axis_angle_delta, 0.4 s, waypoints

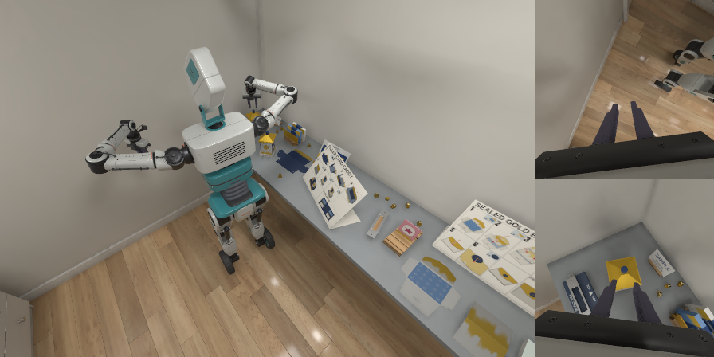R 513 -461 1056, 37 -23 -90, -54 -84 0, 38. L 407 371 998, 0 -1 -100, -77 -63 0, 29. Base. Camera -889 291 1909, 59 -36 -72, -55 -84 -3

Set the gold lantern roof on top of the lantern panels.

right position: -5.0 2.4 3.8; rotation: -0.18 0.98 -0.06 0.4
left position: 0.0 0.0 0.0
base: 0.0 0.0 0.0
